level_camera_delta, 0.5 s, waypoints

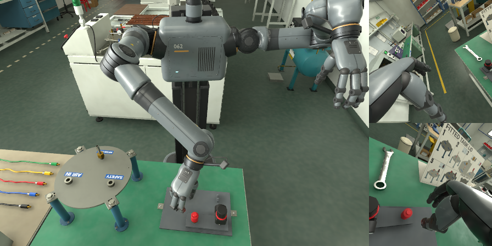R -1 680 382, 0 100 0, -62 0 -78, 37, tips 17 20 123, 26 74 124, 6 74 124, -13 40 67. L 399 331 512, 0 100 0, -5 0 100, 96, tips 17 13 122, 29 -106 123, 6 -107 125, -18 -107 121. Base. Camera 802, -1 65 76, 100 1 0

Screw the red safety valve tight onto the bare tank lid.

R532535484500435499501t500500500i500501500m500501500r500500500 L500500500 B500500500
